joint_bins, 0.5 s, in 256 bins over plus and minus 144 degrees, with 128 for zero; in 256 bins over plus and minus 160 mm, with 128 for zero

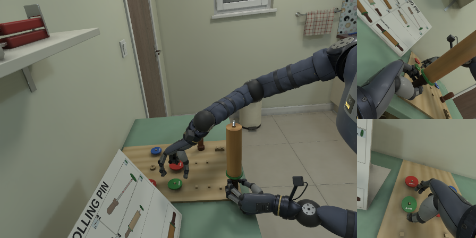R joints 62 22 -74 83 33 -63 79, 645 -20 61, 4 31 -95, 99 -15 -1, 68, tips 15 6 124, 23 88 126, 6 89 125, -10 41 66, -22 40 59. L joints -24 2 -21 113 -70 -2 150, 436 18 62, 56 -82 -5, -83 -56 -2, 18, tips 15 -28 124, 24 -61 125, 6 -62 125, -10 -43 56, -22 -42 50. Torso joints 728. Base. Camera 447 639 629, 21 -87 -45, -98 -17 -11

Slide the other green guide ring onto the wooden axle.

126 126 127 125 125 131 129 168 128 131 128 128 126 128 128 125 128 128 128 128 128 128 128 128 128 128 128 128 128 128 9 128 127 127 128 128 128 128 127 128 128 128 128 128 128 128 128 128 128 128
